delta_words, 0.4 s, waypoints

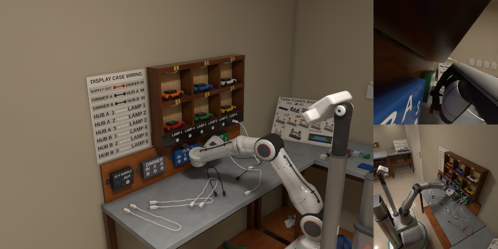R 133 750 1802, 11 65 76, 66 -62 43, 0, tips 22 52 154, 26 81 157, 9 64 89, -15 62 79, -31 60 72. Base. Camera 835, -1 31 95, 100 4 0

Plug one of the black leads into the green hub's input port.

R left 5 down 1 away 6 tipaway 0t505516492i503483491m500500500r501500500l501500500 B500500500
